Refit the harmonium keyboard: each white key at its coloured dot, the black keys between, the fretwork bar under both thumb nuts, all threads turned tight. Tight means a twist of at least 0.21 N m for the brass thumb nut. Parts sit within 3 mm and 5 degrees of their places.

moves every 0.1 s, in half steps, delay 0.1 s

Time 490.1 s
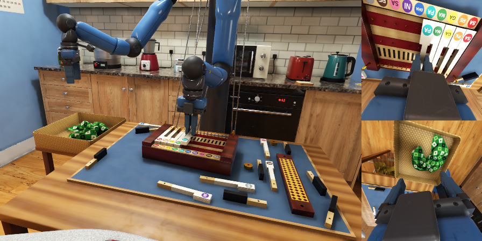C519 R388547496500600500485500599094e442511550 L515580435500600500406500533011e551534505

L500510500
L500510500
L500510500
L500510500
hold
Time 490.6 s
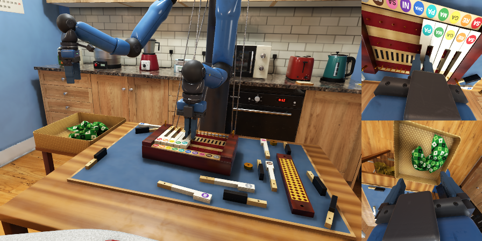C519 R388547496500600500485500599094e442511550 L515583435500600500406500533011e551534506

L502502502
L500500500500500500510
L500500500500500500505
hold
hold
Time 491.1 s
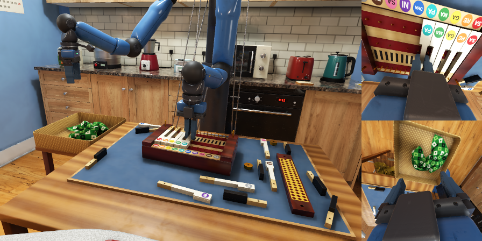C519 R388547496500600500485500599094e442511550 L515584435500600500406500533011e551534506

hold
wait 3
L500484500
L500470502500502500500
L492472514500510500500
L482482530500522500504
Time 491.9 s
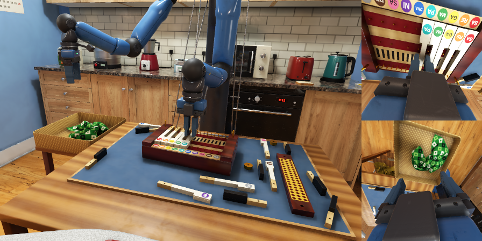C519 R388547496500600500485500599094e442511550 L515581435500600500406500534016e551534506

L463490557500542500500
L445496583500560500500
L434500599502572500500
L432500605502578500500
L430500607500580500500
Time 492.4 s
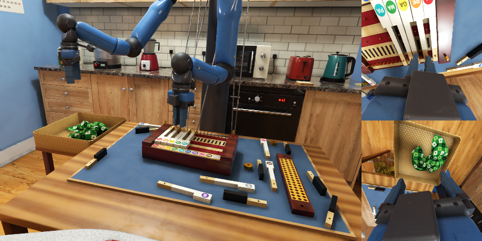C519 R388547496500600500485500599094e442511550 L504578453500600500430500572020e556534512

L428502607502580500500
L430504607502580502500
L432508603502578502500
L441530589502568500500
L453550569502552500500
